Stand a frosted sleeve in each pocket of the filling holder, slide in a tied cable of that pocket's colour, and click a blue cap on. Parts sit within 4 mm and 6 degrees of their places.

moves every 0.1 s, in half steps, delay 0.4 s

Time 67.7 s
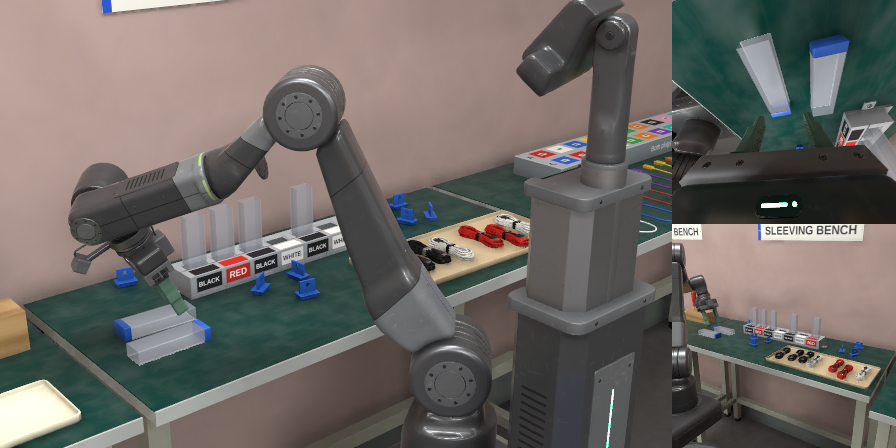C520 R429665601541587528444500583055e483576562

hold
R502500501
hold
hold
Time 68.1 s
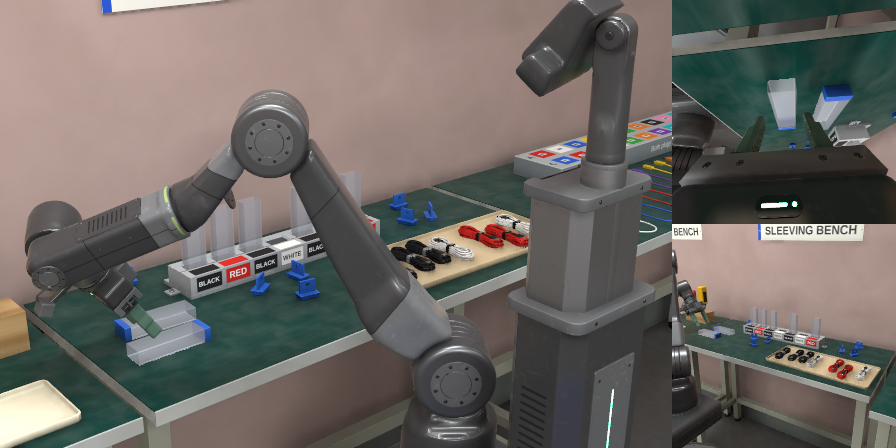C520 R422669593544582537436500577055e478579558

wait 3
R504498501
R506498502
hold
R502500501
hold
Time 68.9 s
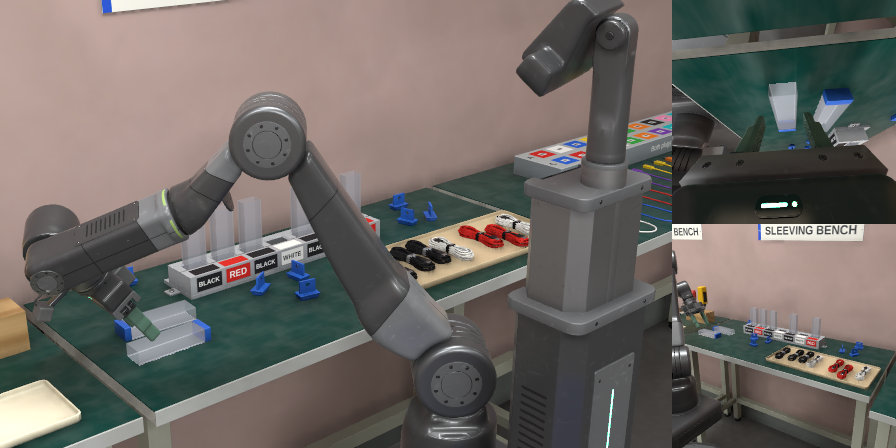C520 R422669593544582537436500577055e478579558

R502502501
R501514503
R501530503
R501540503
